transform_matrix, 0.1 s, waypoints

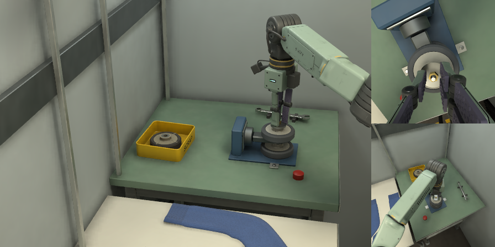R 684 -112 113, 0 0 -100, -50 -87 0, 20. Camera 726 1209 766, 14 -88 -45, -99 -14 -3
matrix: 0.867 -0.498 0.002 0.684 -0.498 -0.867 -0.001 -0.112 0.002 0.000 -1.000 0.113; gripper: 0.020

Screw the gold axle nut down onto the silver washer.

matrix: 0.932 0.364 0.001 0.684 0.364 -0.932 0.001 -0.113 0.002 -0.001 -1.000 0.114
